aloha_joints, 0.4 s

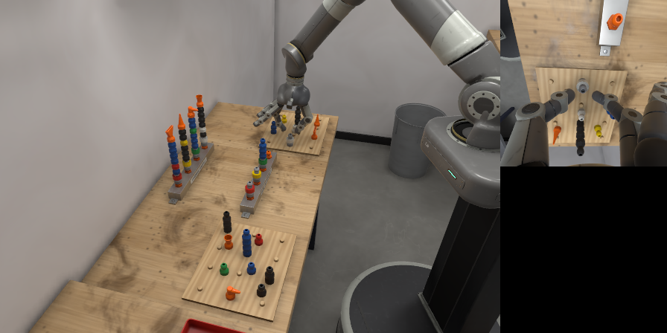R joints 50 46 -3 95 -5 42 -44, 430 -462 80, 4 -1 -100, 92 -40 4, 30, tips 0 -28 176, 30 121 160, 0 26 178, -30 125 157. Torso joints 804. Base. Camera 708 776 840, -8 -80 -60, -99 12 -2
[0.865, 0.808, -0.054, 1.665, -0.090, 0.739, -0.766, 0.20, 0.000, -0.028, 0.176, 0.030, 0.121, 0.160, 0.000, 0.026, 0.178, -0.030, 0.125, 0.157, 0.804, 0.000, 0.000, 0.000]

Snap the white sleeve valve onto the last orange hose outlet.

[0.864, 0.810, -0.055, 1.669, -0.087, 0.727, -0.762, 0.20, 0.000, -0.028, 0.176, 0.030, 0.125, 0.157, 0.000, 0.026, 0.178, -0.030, 0.124, 0.158, 0.804, 0.000, 0.000, 0.000]
